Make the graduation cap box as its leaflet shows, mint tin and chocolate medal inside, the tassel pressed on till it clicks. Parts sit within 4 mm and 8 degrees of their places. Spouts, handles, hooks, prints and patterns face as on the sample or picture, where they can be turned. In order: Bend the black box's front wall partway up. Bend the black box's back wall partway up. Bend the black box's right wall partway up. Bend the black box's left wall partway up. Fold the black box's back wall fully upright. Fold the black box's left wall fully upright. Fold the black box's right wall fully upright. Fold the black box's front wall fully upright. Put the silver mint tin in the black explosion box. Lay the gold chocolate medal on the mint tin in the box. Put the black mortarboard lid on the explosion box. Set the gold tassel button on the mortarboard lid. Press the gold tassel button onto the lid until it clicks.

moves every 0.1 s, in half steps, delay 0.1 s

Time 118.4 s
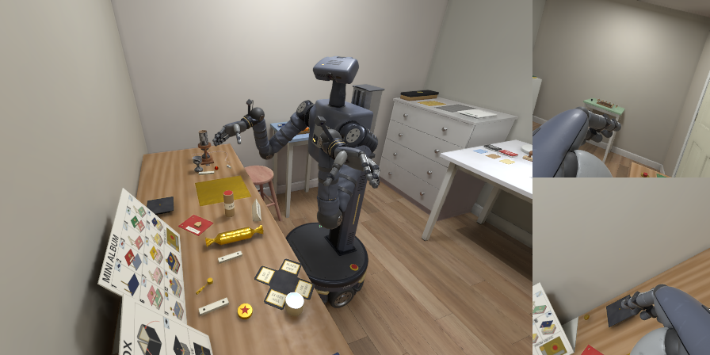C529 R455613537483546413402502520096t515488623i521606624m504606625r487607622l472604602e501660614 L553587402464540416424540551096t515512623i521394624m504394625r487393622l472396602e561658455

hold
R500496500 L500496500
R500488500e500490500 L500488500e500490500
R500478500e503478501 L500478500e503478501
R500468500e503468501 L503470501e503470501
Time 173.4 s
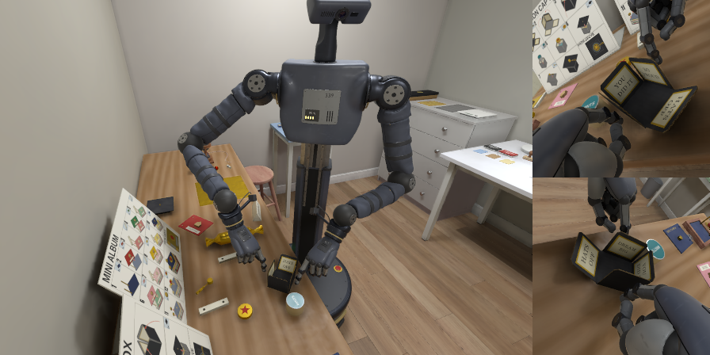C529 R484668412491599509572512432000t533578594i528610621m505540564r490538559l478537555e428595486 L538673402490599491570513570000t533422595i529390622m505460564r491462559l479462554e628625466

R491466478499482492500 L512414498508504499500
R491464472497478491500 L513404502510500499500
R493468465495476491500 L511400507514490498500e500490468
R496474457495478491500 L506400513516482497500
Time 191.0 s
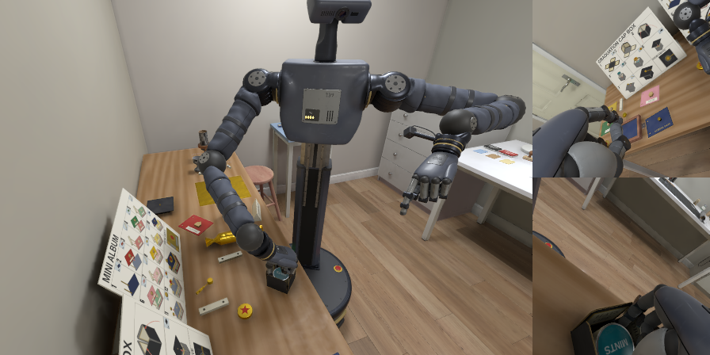C529 R512670398500600500595500532038t515509625i515580626m506545562r490542556l478542551e454600453 L594596386499597476578516561000t533422595i529390621m505460564r491462559l479462554e682556453

Rt500501500m500500506r500499507l501498505
Rm500500506r500499505l501499502
R500498500m500499505l500500502
R500490500m500499504r500500502l500500502
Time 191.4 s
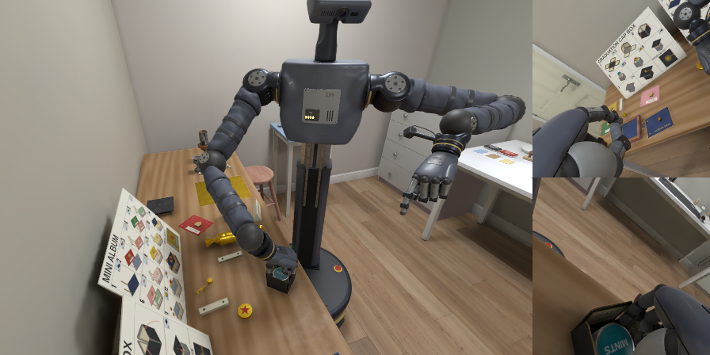C529 R512669398500600500595500532039t515509625i515583626m506544572r490540563l478540556e454600453 L594596386499597476578516561000t533422595i529390621m505460564r491462559l479462554e682556453

R500478500r500500502
R498466501m500500501r500500502
R498456501m500500501r500500502l500500502
R500450500
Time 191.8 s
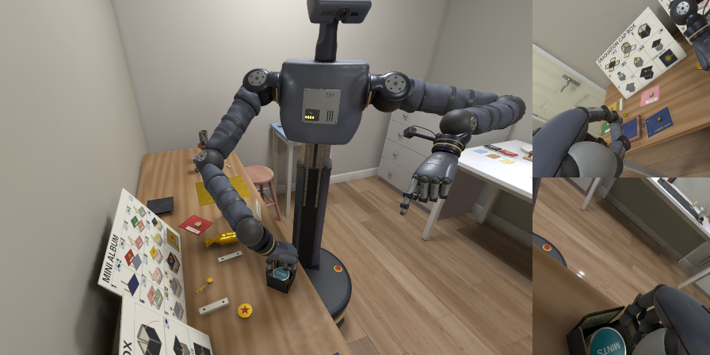C529 R512664398500600500595500532039t515509625i515583626m506544574r490540565l478540557e452599453 L594596386499597476578516561000t533422595i529390621m505460564r491462559l479462554e682556453

R500454500l501500501e482480496
R500472500l501500501
hold
hold
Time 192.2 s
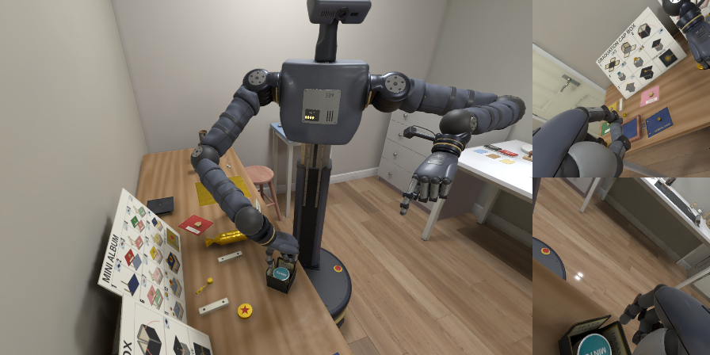C529 R512656398500600500595500532039t515509625i515583626m506544574r490541566l479540559e449595452 L594596386499597476577516561000t533422595i529390621m505460564r491462559l479462554e682556453

hold
R494492496500516500500
R488484489500532500500
R480490485500538500500
R477500482500538500500
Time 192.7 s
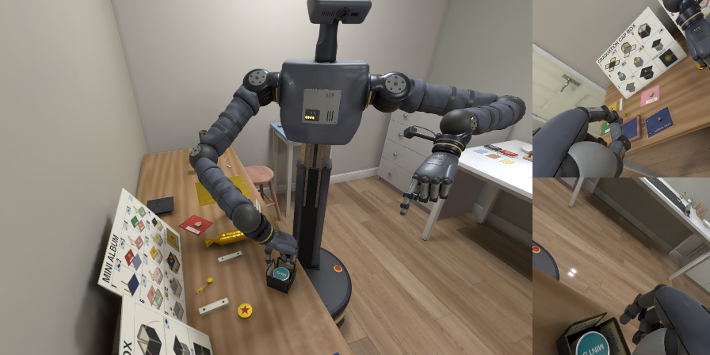C529 R511654397500600500598500520039t515509625i515583626m506544574r490540566l479540560e447595454 L594596385499597476578516561000t533422595i529390621m505460564r491462559l479462554e682556453

R476504478499536498500
R475506477499536498500
R477506476500538500500
R476506478500538500500
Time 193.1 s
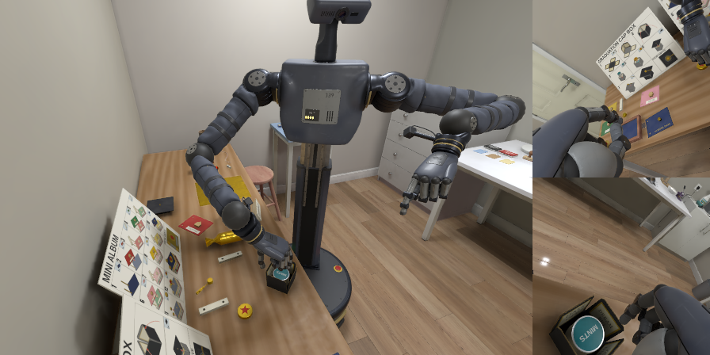C529 R506655392500600500600500492039t515509625i515583626m506544574r490540566l479540560e443596459 L594596385499597476578516561000t533422595i529390621m505460564r491462559l479462554e682556453

R474506479500536500500
R476506478498536501500
R475506477498536501500
R475508477500536500500
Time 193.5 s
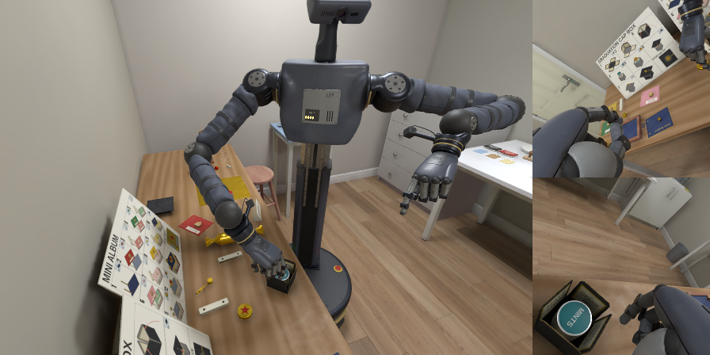C529 R500656387500600500593500464039t515509625i515583626m506544574r490540566l479540560e441596462 L594596386499597476578516561000t533422595i529390621m505460564r491462559l479462554e682556453

R476508478500536500500
R476506478500536500500e492496507
R475504477500538500500
R475506477498538501500
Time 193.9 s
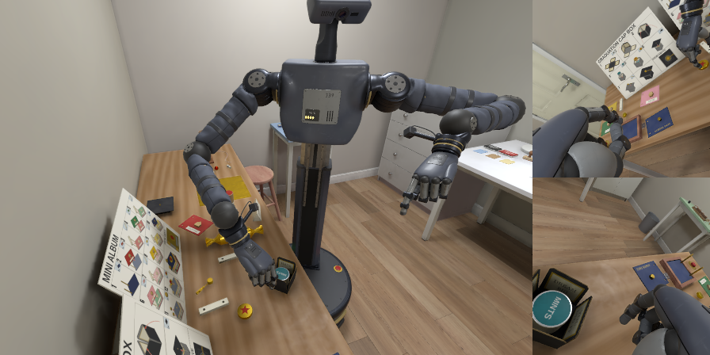C529 R495658382501600500579500439039t515509625i515583626m506544574r490540566l479540560e439596464 L594596386499597476578516561000t533422595i529390621m505460564r491462559l479462554e682556453

R476508478498536501500
R476506478500536500500
R476506478501536502500
R476508478501538502500
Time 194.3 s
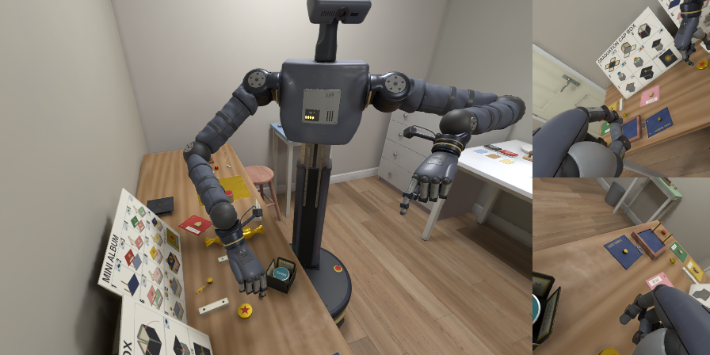C529 R490659377501600500559499419039t515509625i515583626m506544574r490540566l479540560e439597466 L594596386500597476578516561000t533422595i529390621m505460564r491462559l479462554e682556453

R479510480500538500500
R481512481500536500500
R485520486500536500500
R489524491500534500500
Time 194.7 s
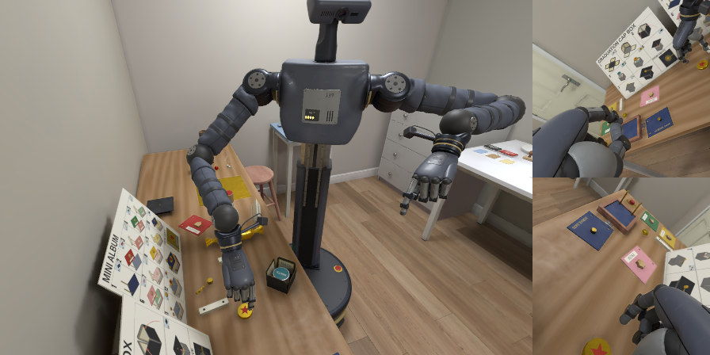C529 R485661372500600500534500406039t515509625i515583626m506544574r490540566l479540560e442600466 L594596386500597476578516561000t533422595i529390621m505460564r491462559l479462554e682556453

R497516497498522501500
hold
hold
hold
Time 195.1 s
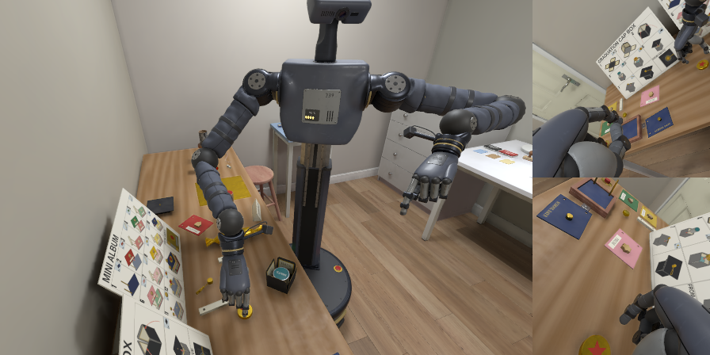C529 R483665371500600499517499402039t515509625i515583626m506544574r490540566l479540560e445604467 L594596386499597476578516561000t533422595i529390621m505460564r491462559l479462554e682556453

R501516502
R503532503
R503536503
R501534502
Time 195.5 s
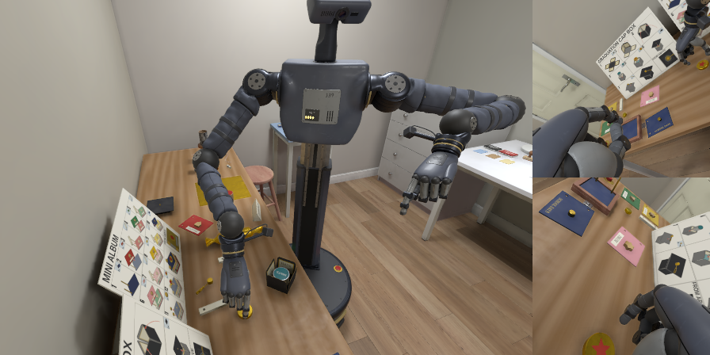C529 R484669372500600500518500402039t515509625i515583626m506544574r490540566l479540560e447605467 L594596386499597476578516561000t533422595i529390621m505460564r491462559l479462554e682556453

R501530502
R501522502
R500510500
hold
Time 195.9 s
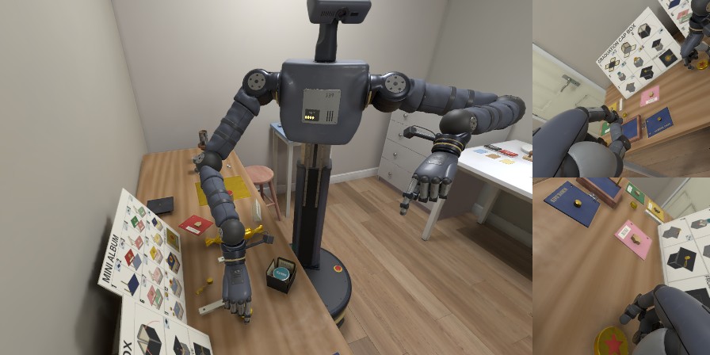C529 R484675372500600499518499402039t515509625i515583626m506544574r490540566l479540560e449607467 L594596386500597476578516561000t533422595i529390621m505460564r491462559l479462554e682556453

R500500500
Rt500503500i500496500
Rt500504500i500495500
Rt500504500
Rt500504500i500495500
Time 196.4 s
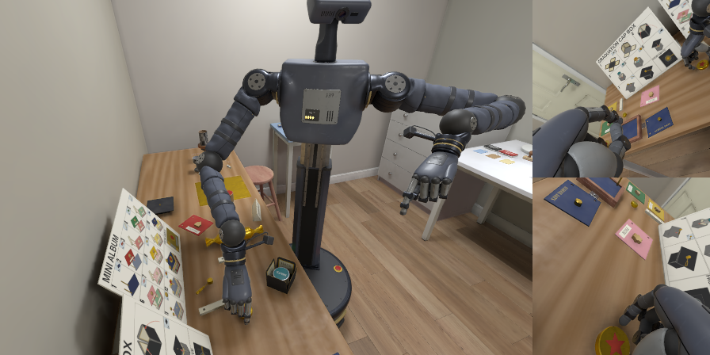C529 R484675372500600499518499402034t515512625i515579626m506544574r490540566l479540560e449607467 L594596386500597476578516561000t533422595i529390621m505460564r491462559l479462554e682556453

Rt500504500i500495500
Rt500504500i500495500
Rt500504500i500494500
Rt500504500i500494500
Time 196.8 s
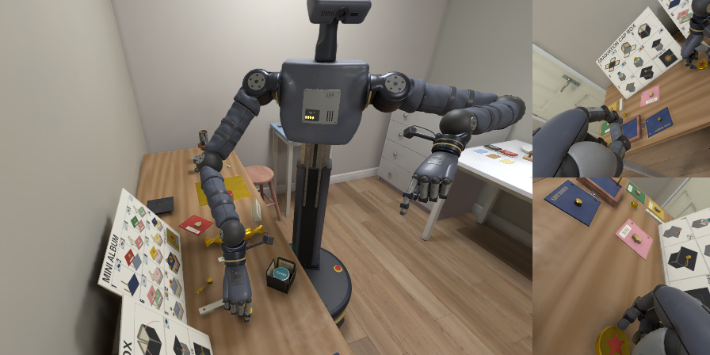C529 R484675372500600499518499402028t515516625i515575626m506544574r490540566l479540560e449607467 L594596386499597476578516561000t533422595i529390621m505460564r491462559l479462554e682556453

Rt500504500i500494500
Rt500503499i500497499
Rt501507499i501493498m500500498r500500498l500500499
Rt500512498i501489497m500500497r500500497l500500497
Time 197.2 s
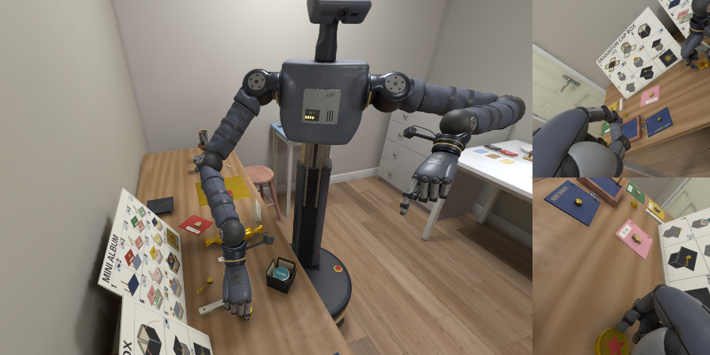C529 R484675372500600499518499402024t515518624i515571625m506544574r490540566l479540559e449607467 L594596386499597476578516561000t533422595i529390621m505460564r491462559l479462554e682556453

Rm500500497
Rt501513498i501489498m500500497r500500497l501500497
Rt501512498m500500497r500500497
R500492500m500500497l501501498
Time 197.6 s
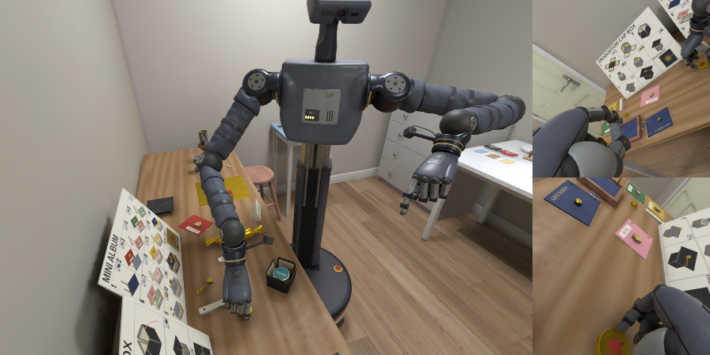C529 R484675372500600499518499402022t515519624i515570625m506544570r490540562l479540556e449607467 L594596386500597476578516561000t533422595i529390621m505460564r491462559l479462554e682556453

R500482500m500500497r500500497l500500498
R498468501
R500458500m500500497r500501497l500500498
R500472500
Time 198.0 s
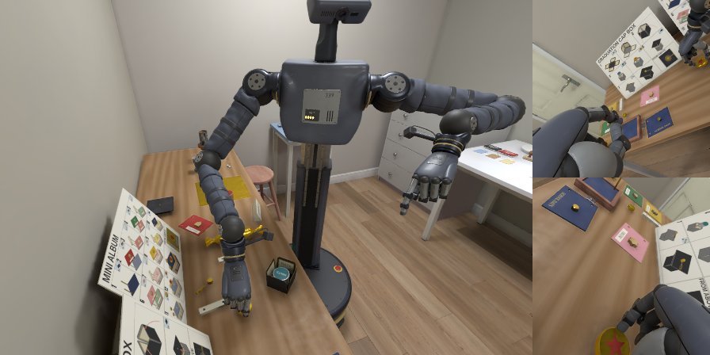C529 R484669372500600499518499402022t515520624i515570625m506544566r490540559l479540553e446605468 L594596386499597476578516561000t533422595i529390621m505460564r491462559l479462554e682556453

R500490500m500500497r500501498l500501498
R500500500502500499500
R500500500m500501498r500501498l500501499
hold
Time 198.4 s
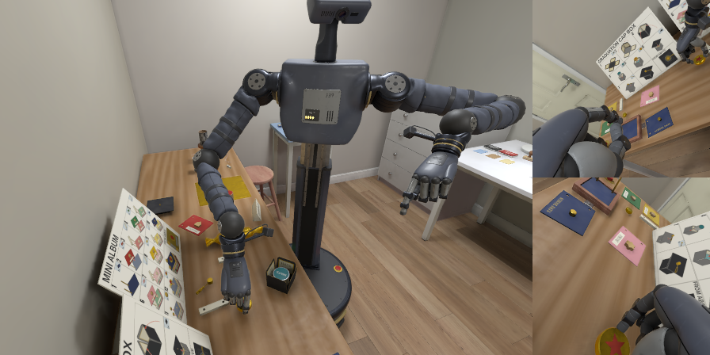C529 R484668372500600500518500402022t515520624i515570625m506544563r490541557l478541552e446605467 L594596385499597476578516561000t533422595i529390621m505460564r491462559l479462554e682556453

R503496503
R512482511500496500500
R523468520500494500500
R541464535500492500500
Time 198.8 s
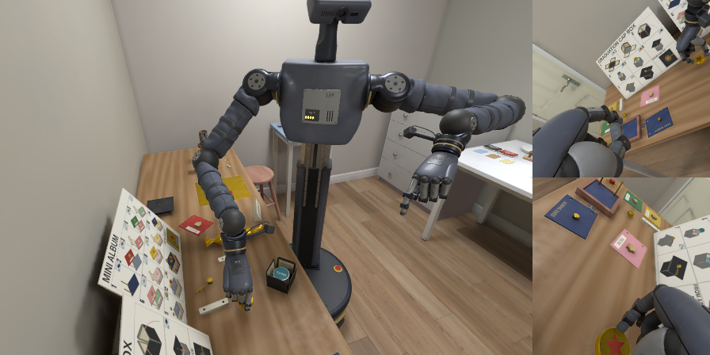C529 R486665373500600500519500402023t515520624i515570625m506545563r490542556l478541551e445605468 L594596385500597476578516561000t533422595i529390621m505460564r491462559l479462554e682556453

R555468547500492500500
R561470551500490500500e492502515
R563468551500490500500
R561470550500492500500
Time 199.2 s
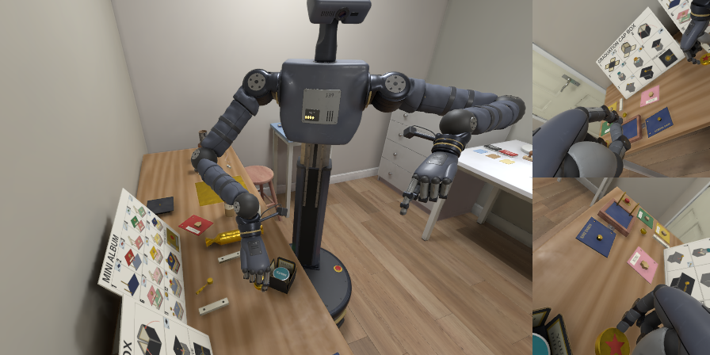C529 R499656385500600499527499404023t515520624i515570625m506545563r490542556l478541551e443605472 L594596386499597476578516561000t533422595i529390621m505460564r491462559l479462554e682556453

R555476547502492499500
R544492538502492499500
R532508527500492500500
R517510513
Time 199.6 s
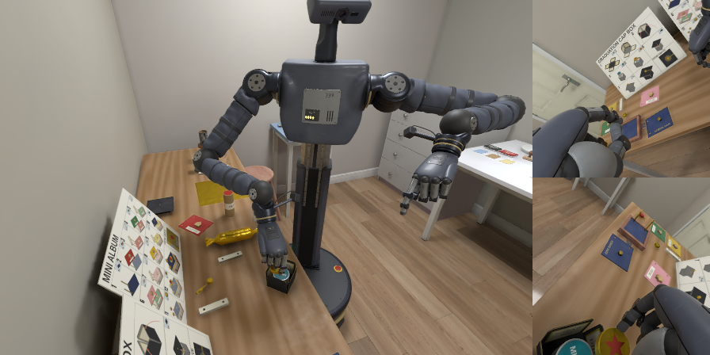C529 R509654393500600500532500405023t515520624i515570625m506545563r490542556l478541551e444607474 L594596386499597476577516561000t533422595i529390621m505460564r491462559l479462554e682556453

R505504503
hold
hold
R504512513
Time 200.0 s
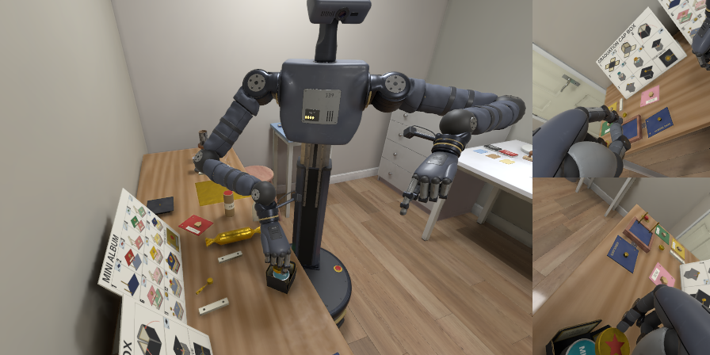C529 R510655394500600500533500406023t515520624i515570625m506545563r490542556l478541551e445608474 L594596385499597476578516561000t533422595i529390621m505460564r491462559l479462554e682556453

R511526526500502500500
R508536523
R503540509
R501536502
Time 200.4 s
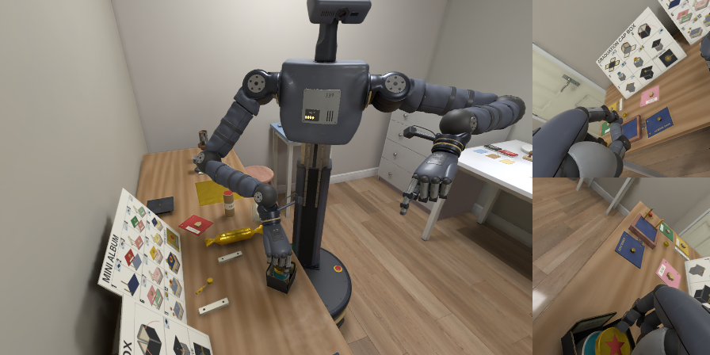C529 R512662398500600500532500405023t515520624i515570625m506545563r490542556l478541551e446611478 L594596386499597476578516561000t533422595i529390621m505460564r491462559l479462554e682556453

R500524500
R500512500
Rt501508499i501491498r500501500
Rt500503500i500497500
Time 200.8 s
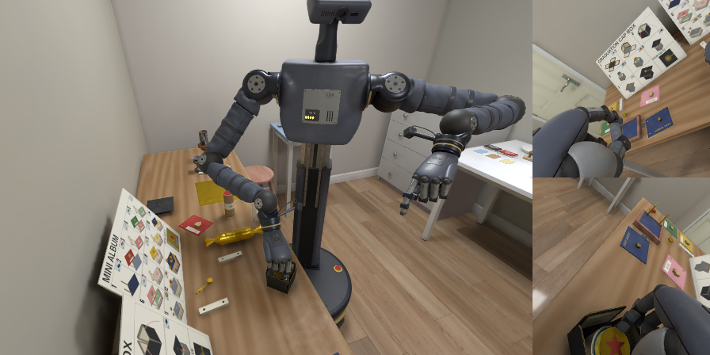C529 R512666398500600500532500405023t515520624i515570625m506545563r490542556l478541551e447611479 L594596386499597476578516561000t533422595i529390621m505460564r491462559l479462554e682556453

Rt500499500i500501500r500499500
Rt500498500i500502500r500499500
Rt500497500i500503500
Rt500496500i500504500
Ri500505500m500499505r500500503l500499501
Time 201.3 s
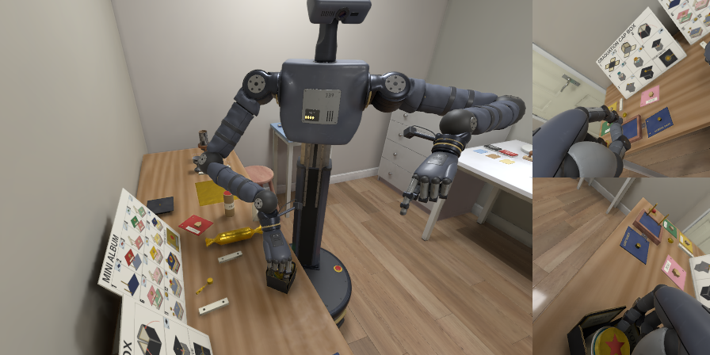C529 R512666398500600500532500405027t515517624i515573625m506545563r491542556l478541551e447611479 L594596386499597476577516561000t533422595i529390621m505460564r491462559l479462554e682556453

Rt500499500i500504500m500498507r500499504l500498505
Rm500499508r500499507l500499504
Rm500500506
Rm500501504r499500504l501500502
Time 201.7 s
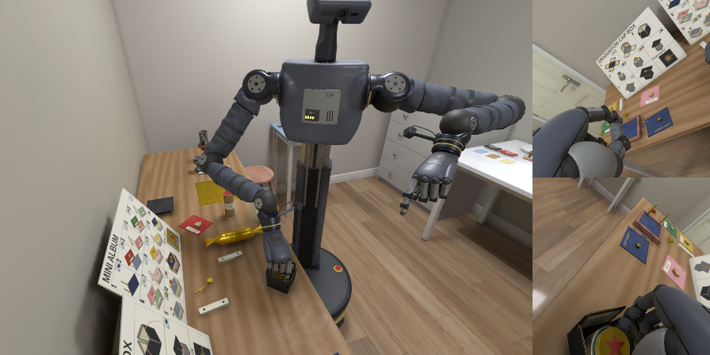C529 R512666398500600500532500405031t515515624i515578626m506543570r491541561l478540555e447611479 L594596386500597476578516561000t533422595i529390621m505460564r491462559l479462554e682556453

hold
R500498500r500500502l500500502
R500490500m500500501l500500502
R500480500
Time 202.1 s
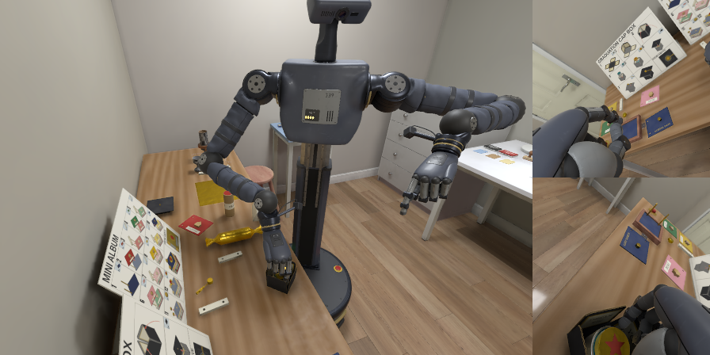C529 R512666398500600500532500405031t515515624i515578626m506544573r490541565l479540557e447611479 L594596386499597476578516561000t533422595i529390621m505460564r491462559l479462554e682556453

R500472500
R498466501l500500501
R498464501
R500466500
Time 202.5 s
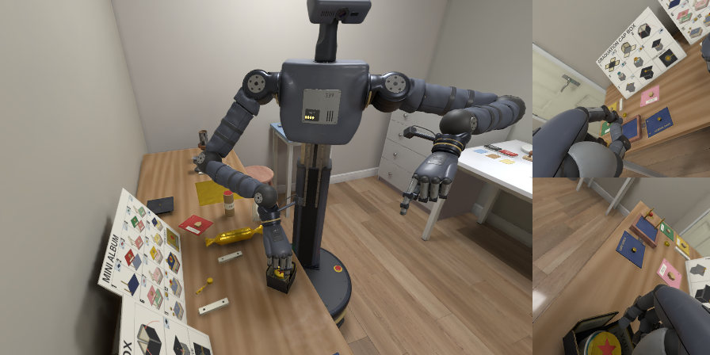C529 R511659398500600499532500405031t515515624i515578626m506544574r490540566l478540559e446610478 L594596386499597476578516561000t533422595i529390621m505460564r491462559l479462554e682556453

R500478500
hold
hold
hold
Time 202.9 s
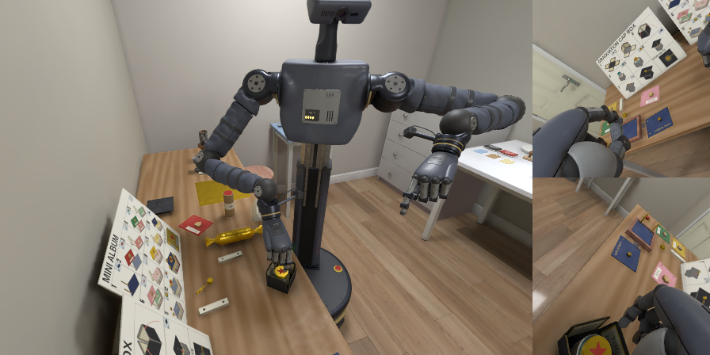C529 R511655398500600500532500405031t515515624i515578626m506544574r490540566l478540559e445609477 L594596386499597476578516561000t533422595i529390621m505460564r491462559l479462554e682556453

Rt500499500i500503500m500500501
Rt500487501i501517498m499504513r499500503l501499501
Rt500469496i503530494m498527535r498509529l501499516
Rt501457486i505543484m497564537r496543548l497520541
Rt500465484i505532486m499578519r495577537l492563538
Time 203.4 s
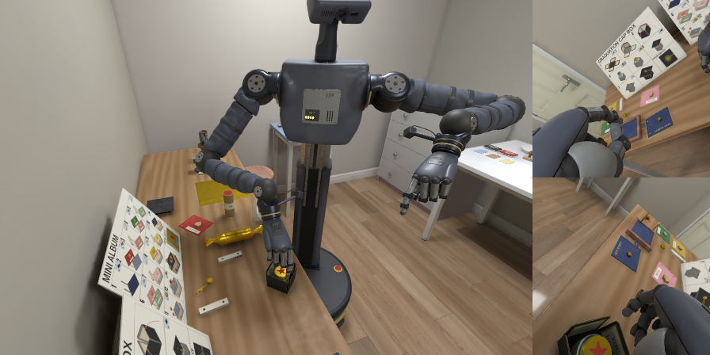C529 R511655398500600500532500405070t515494624i517601622m505557601r489542584l480537570e445609477 L594596386499597476578516561000t533422595i529390621m505460564r491462559l479462554e682556453

Rt499479486i503520488m500556500r498580508l489583507
Rt500492493i502508494r501550490l493563484
Rt500496496i501504497m500510495l498528481
Rr501506497l501508492
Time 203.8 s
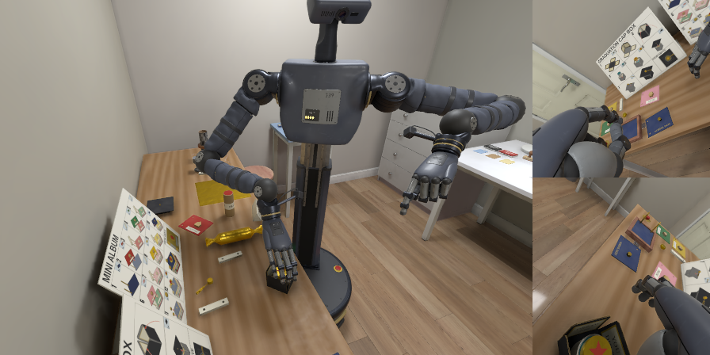C529 R511655398500600500532500405096t515465608i521629608m504626610r487628606l468620589e445609477 L594596386499597476578516561000t533422595i529390621m505460564r491462559l479462554e682556453

R489494510500504500500t500504504i500496504m500498504r501497504l503498503e487492506
R466488530500514500500m500496504
R442488548500522500500i500495504m500495504r500494505
R426494562500526500500t500502501i500499500m500499500
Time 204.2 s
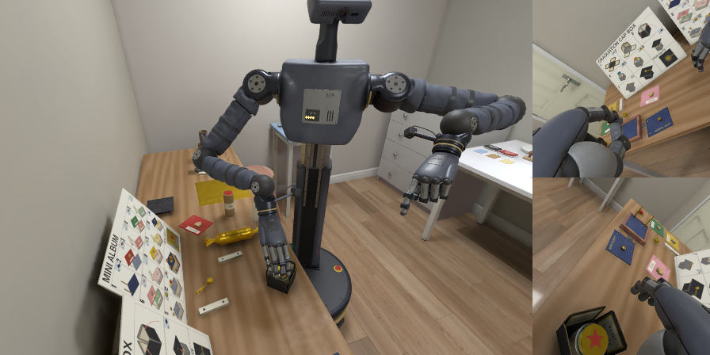C529 R506653402500600500525500403096t515468611i521626611m504626612r488627609l471620589e442608480 L594596385499597476577516561000t533422595i529390621m505460564r491462559l479462554e682556453

R417500567500528500500t500503501i500498501m500499500r500498501
R417504567502528499500t500501501i500501500
R419506567502528499500t500501500i500499501m500499501
R419506567500528500500t500504502i500497502m500498501e455444574
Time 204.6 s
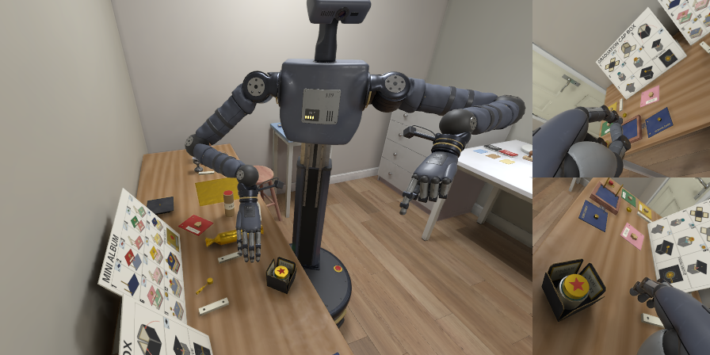C529 R486654419501600500501500400096t515470612i521625611m504624613r488624611l471620589e429599502 L594596386499597476578516561000t533422595i529390621m505460564r491462559l479462554e682556453

R418506569501528502500t500499500i500499500m500501500e457434567
R418506569501528502500t500501501i500499501m500501500e461426561
R417506567500528500500t500503502i500498501m500499500
R417506567500528500500t500499500i500500501m500499501
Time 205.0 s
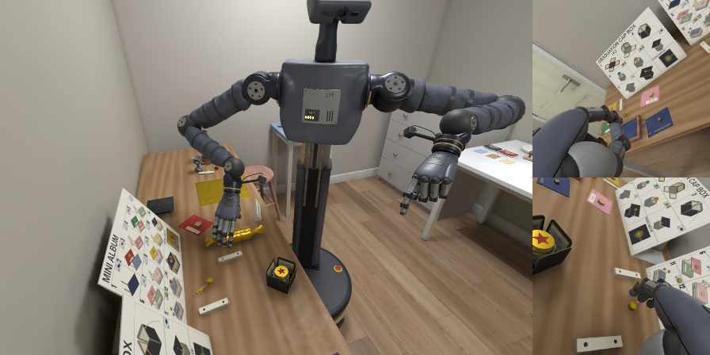C529 R470655432500600499482499402096t515471613i521623612m504625613r488624611l471620589e422587513 L594596386499597476578516561000t533422595i529390621m505460564r491462559l479462554e682556453

R419506567502528499500t500500501
R419506567502528499500t500497499
R417506567501530502500t500499499
R417504567501530502500
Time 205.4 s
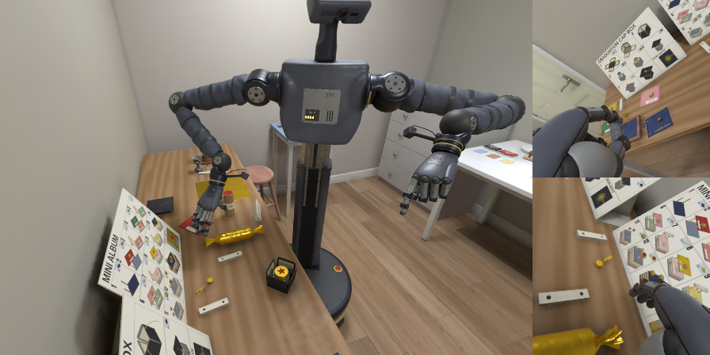C529 R449656449500600500459500409096t515471614i521623613m504624614r488624611l471620589e414560519 L594596386499597476578516561000t533422595i529390621m505460564r491462559l479462554e682556453

R417504567500528500500
R417506567500528500500
R417506567500530500500
R417506567500530500500
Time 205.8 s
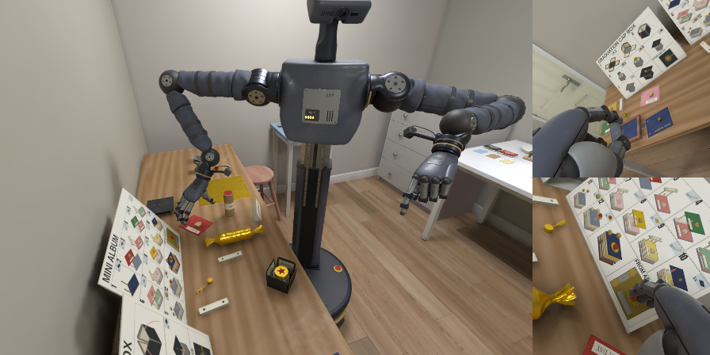C529 R433657462500600500443500418096t515471613i521623613m504624614r488624611l471620589e412545513 L594596385499597476577516561000t533422595i529390621m505460564r491462559l479462554e682556453

R418506569500530500500
R418504569500530500500
R417504567500528500500
R417506567500528500500
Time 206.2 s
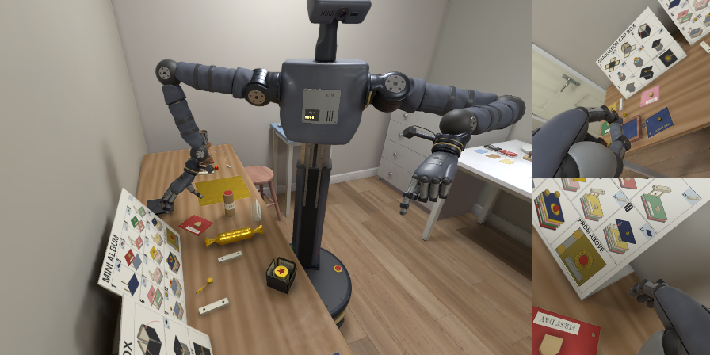C529 R412658479500600499424500435096t515471613i521623613m504624614r488624611l471620589e412535509 L594596386499597476578516561000t533422595i529390621m505460564r491462559l479462554e682556453

R422506564502528499500
R432504556502524499500
R437504552501522502500e502500518
R438504550501522502500e504504539
